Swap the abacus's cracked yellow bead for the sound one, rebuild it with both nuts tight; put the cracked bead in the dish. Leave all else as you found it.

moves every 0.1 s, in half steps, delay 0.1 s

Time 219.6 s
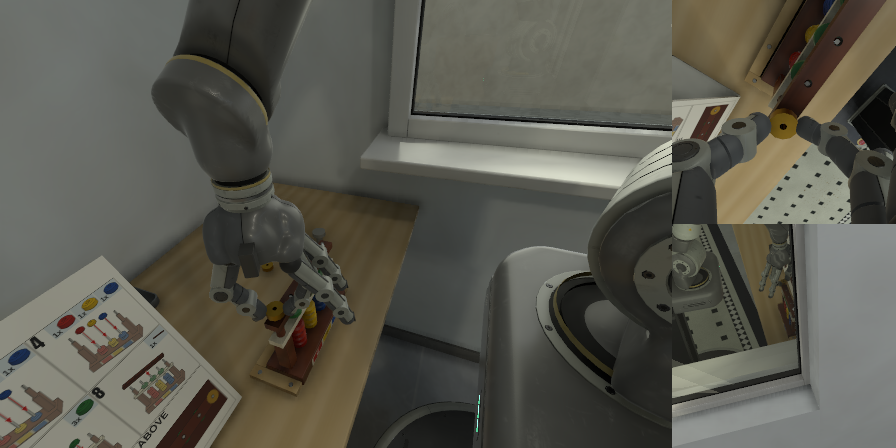C536 R475586319500600500600500501021t500476676i530599675m500520678r470599675e536440305

hold
hold
R501500501500496500500t500505498m500492497
R501500501500490500500t500501500m500498500e503500508
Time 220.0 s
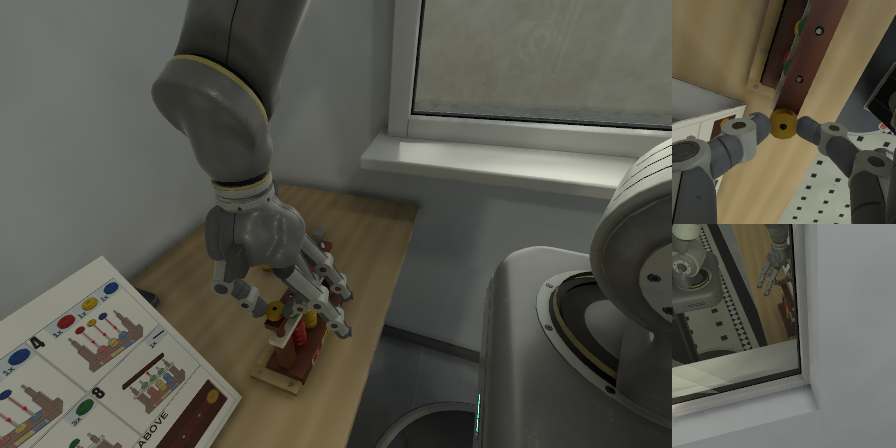C536 R475586319500600500600500492021t500476676i530599675m500520678r470599675e536440305

R500500500500474500500t500499500m500501500e503502511
R500500500500456500500t500498500m500502500
R500500500500430500500t500497500m500504500
R500500500500408500500t500495500i500503498m500506500r500503498
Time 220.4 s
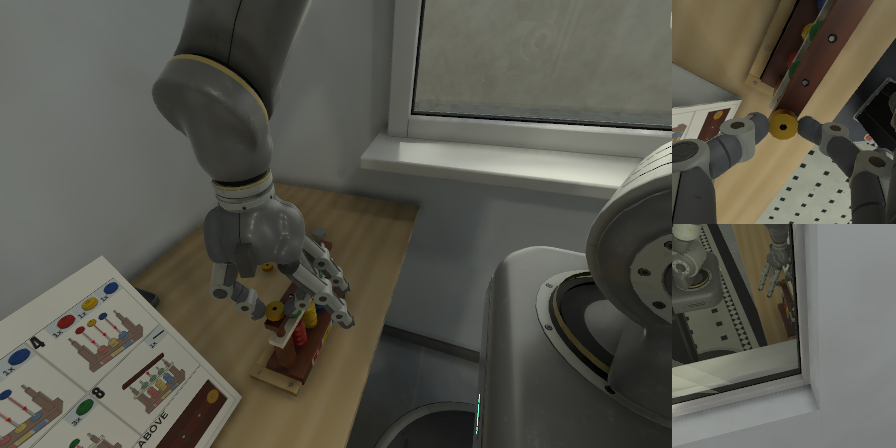C536 R475586319500600500596500527027t500473676i530599675m500523678r470599675e537440307

R500500500500398500500t500495500i500514492r500514491
R500500500500396500500t500497500i500515491r500519487
R500500500500396500500t500499500i500512491r500516489e507504522
R500500500500396500500i500506495r500512491
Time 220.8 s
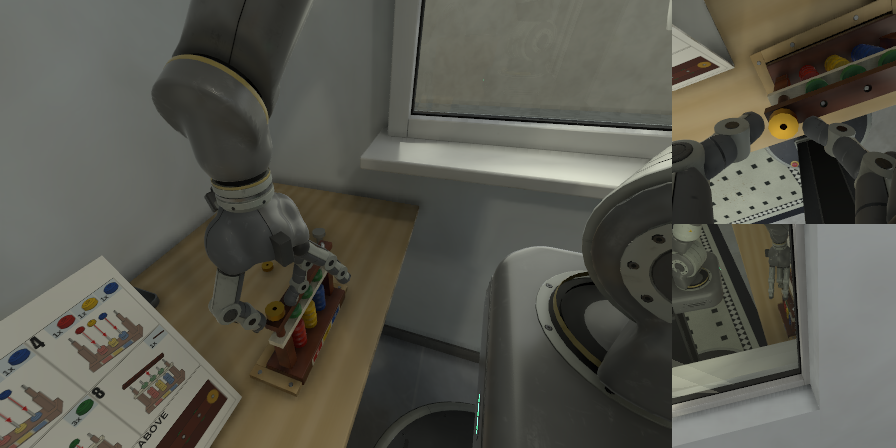C536 R475586319500600500557500582035t500469676i530612667m500528678r470614666e538441310

R500500503500396500500i500505496r500508494
R500500500500392500500i500507494r500505496
R500500500500390500500i500507495e510506528
R500500500500392500500i500504497r500501499
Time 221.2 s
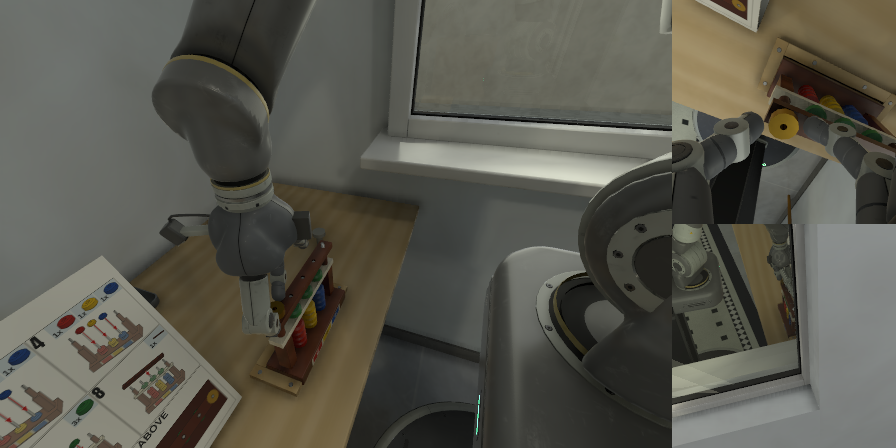C536 R475586319500600500479500598036t500469676i530614666m500528678r470624658e540442315

R500500500500392500500i500512490
R499500499500392500500i500509492e510510536
R500500500500392500500i500505496
R501500501499390499500i500503497r500502498
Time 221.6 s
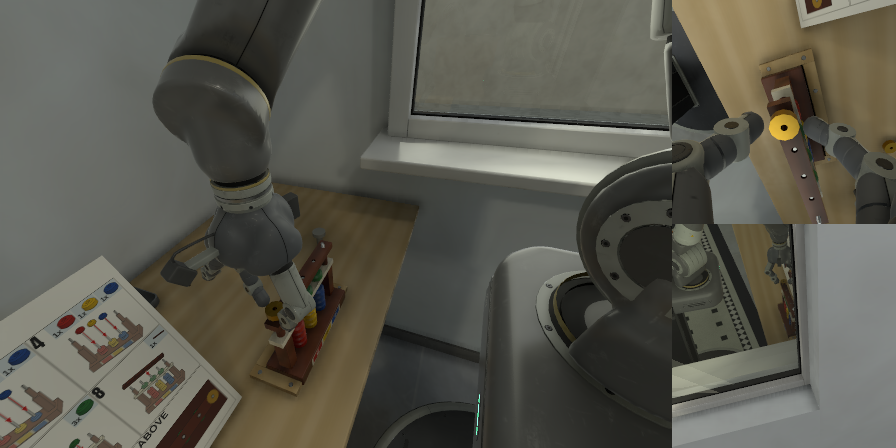C536 R475586319500600500413500550036t500469676i530622659m500528678r470623658e542444323

R501500499499386499500e512518543
R499500499500388500500i500502498
R500500500500390500500e512520546
R500500500500392500500
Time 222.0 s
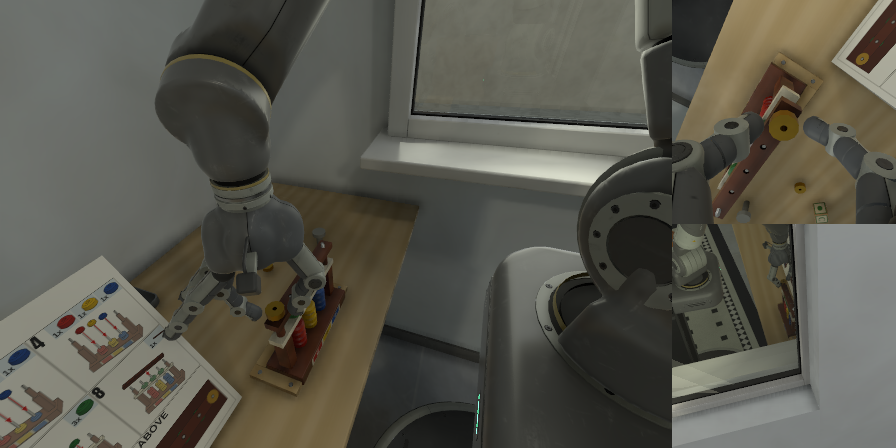C536 R475586319500600500406500467036t500469676i530625657m500528678r470623659e545448332

R500500500500392500500
R501500499500392500500e512526543
R500500500500396500500
R501500501500396500500
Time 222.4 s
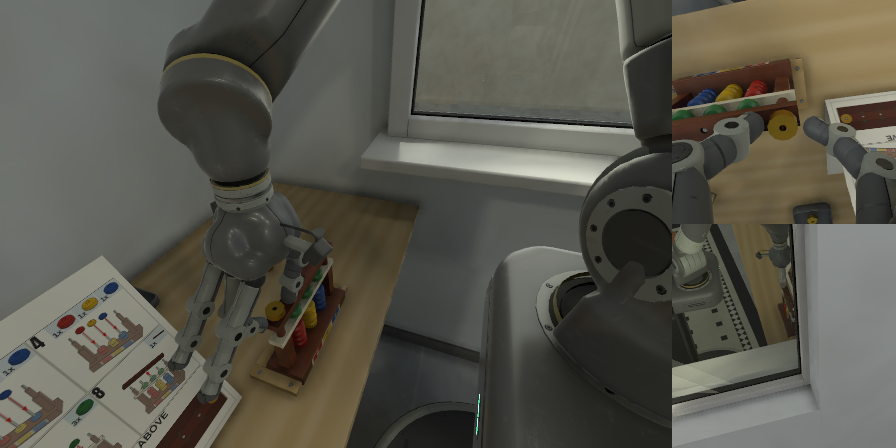C536 R475586319500600500470500404036t500469676i530625657m500528678r470623659e548454342

R501500501500396500500
R501500499500398500500e506526535
R500500500500400500500
R500500500500404500500
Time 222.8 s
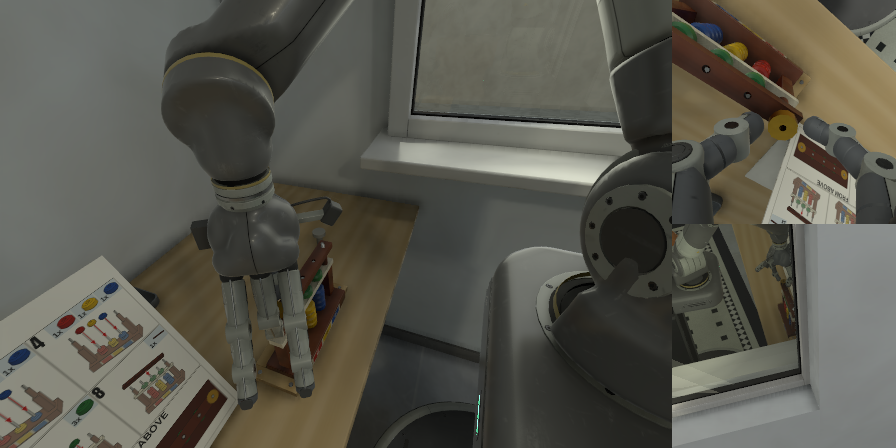C536 R475585319500600499538499408036t500469676i530625657m500528678r470623659e550459350

R500500500501416501500
R500500500501436501500e502516518
R500500500501468499500
R500500500500492500500
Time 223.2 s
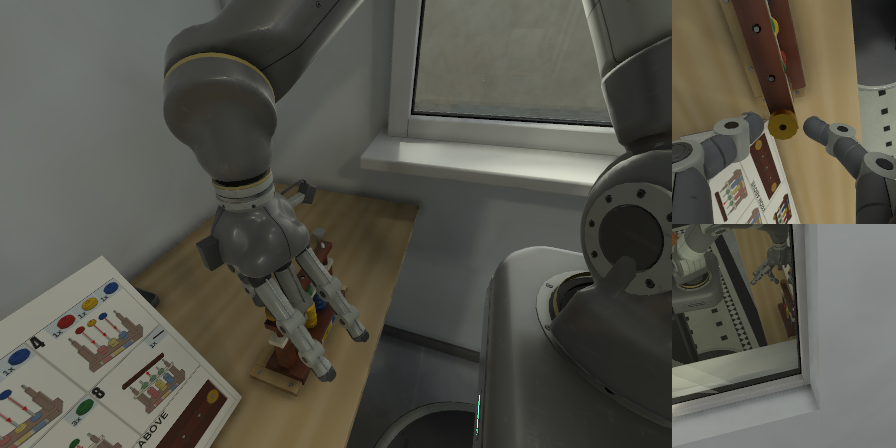C536 R475586319500600500582500443036t500469676i530625657m500528678r470623659e550462353

R500500500500500500500
hold
R500500500
Rt500506500m500494500r500502498
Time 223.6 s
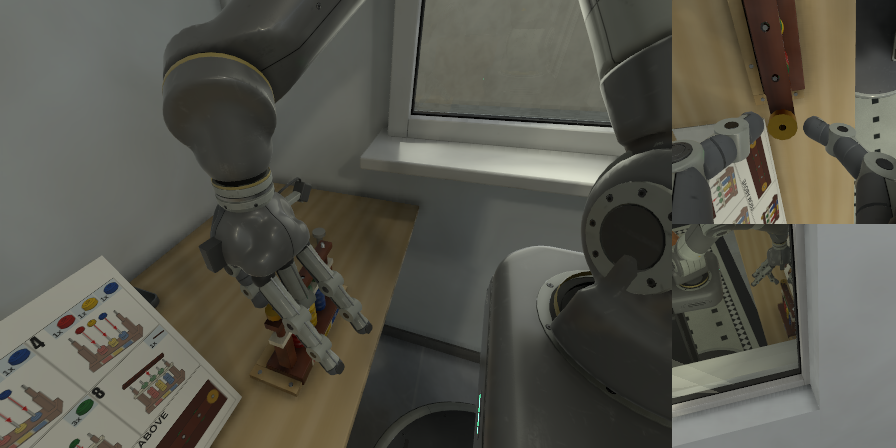C536 R475586320500600500582500443036t500469676i530625657m500528678r470623659e550462353

Rt500502500m500498500
Rt500505499i500497502m500492498r500501499
Rt500505500i500499500m500495500r500503498
Ri500501499
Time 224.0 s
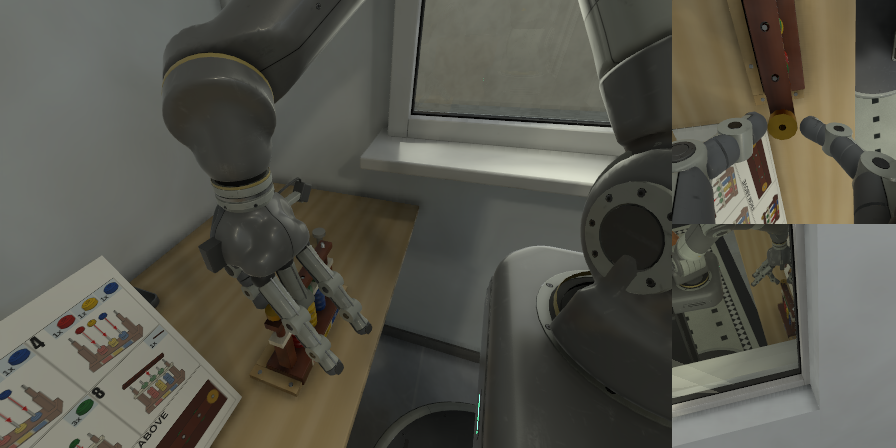C536 R475586319500600500582500443026t500473676i530623658m500522677r470622660e550462353

Rt500501500m500500501
Rt500505498i500499502m500491497r500498502
Rt500511496i500494505m500483493r500493506
R500500500500508500500t500514495i500493506m500479491
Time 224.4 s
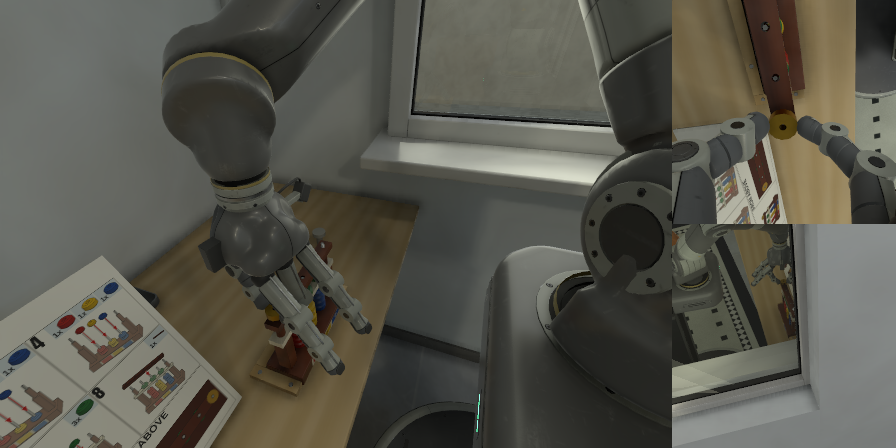C536 R475586319500600500582500443022t500475676i530624658m500521678r470623658e550462353

R499500499500532500500i500492506m500481492r500492506
R499500499500558500500t500515495i500492506m500479492r500492506
R499500499500580500500t500514495i500492506r500492506
R500500500500594500500i500492505r500492505
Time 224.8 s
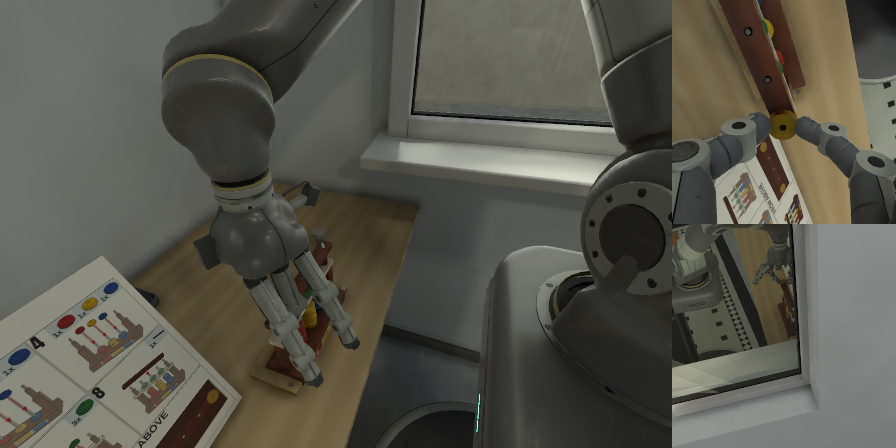C536 R475586319500600500560500420020t500476675i530614665m500520677r470613666e549459350

R500500500500600500500i500492505r500492505e496480472
R500500500500602500500i500492505r500493504
R500498500500602500500i500492505r500493504
R500500500500602500500i500492504r500494503
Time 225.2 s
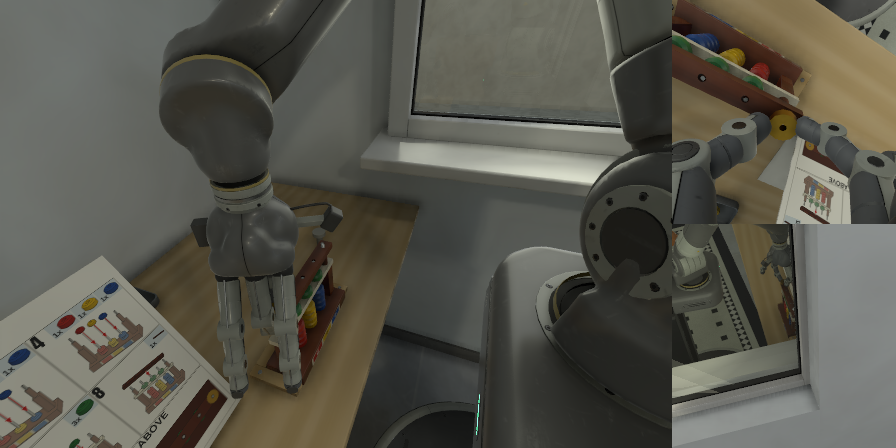C536 R475586319500600500488500401020t500476675i530604672m500520677r470604672e548454343

R500500500500604500500e491478465
R500498500500606500500i500495502r500496502
R500500500500608500500
R500500500500608500500e488478460
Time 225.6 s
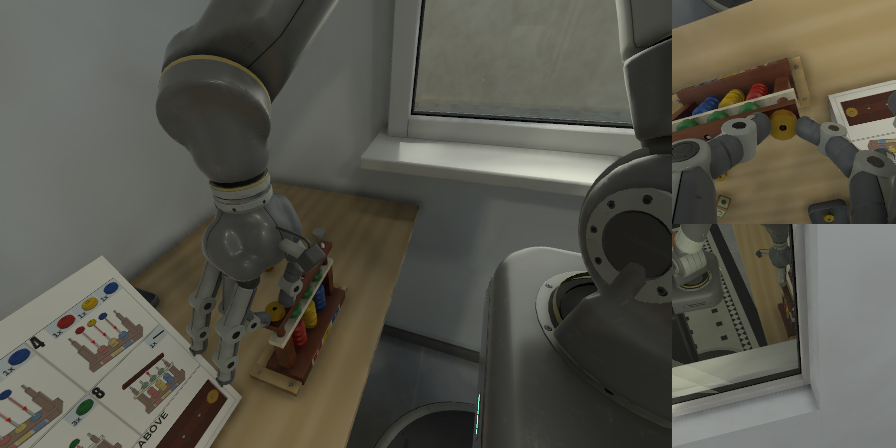C536 R475586319500600500414500448020t500476675i530596675m500520677r470598675e545449333

R500500500500608500500
R501500501500606500500
R501500501500606500500i500499501r500498500e491484462
R501500501500608500500
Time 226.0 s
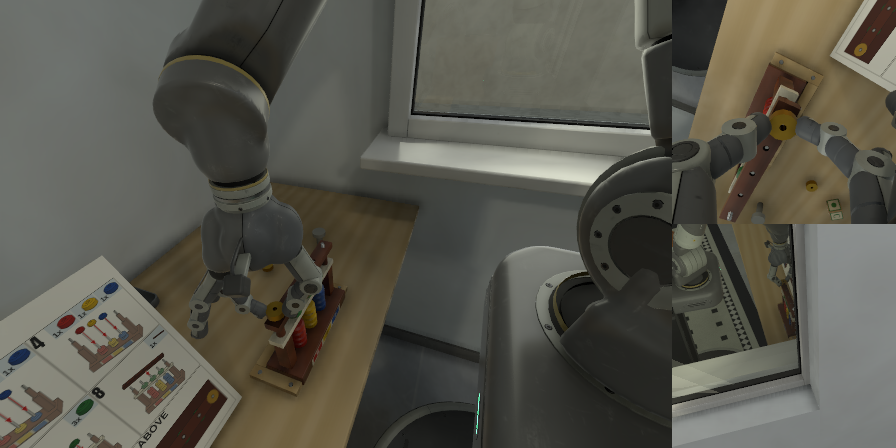C536 R475586319500600500402500517020t500476675i530596676m500520677r470597676e542445325

R500500500500608500500
R500500500500608500500e491490468
R500500500500608500500
R501500499500606500500
